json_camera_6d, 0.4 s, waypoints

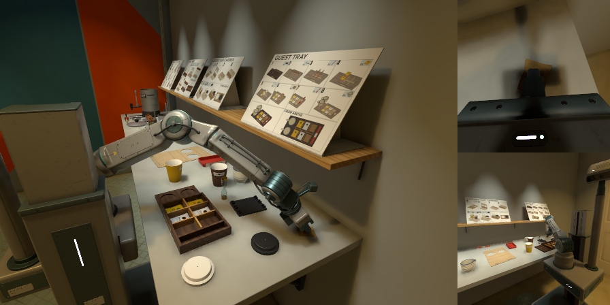R 261 253 720, 55 70 46, 27 37 -89, 0. Base. Camera 1264, 2 -93 -37
{"arm": {"position": [0.261, 0.253, 0.720], "rotation": [0.788, -0.615, -0.013, 0.273, 0.368, -0.889], "gripper": 0.000}, "base": [0.000, 0.000, 0.000]}

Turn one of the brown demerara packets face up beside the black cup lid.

{"arm": {"position": [0.255, 0.255, 0.723], "rotation": [0.789, -0.615, 0.003, 0.289, 0.366, -0.884], "gripper": 0.000}, "base": [0.000, 0.000, 0.000]}
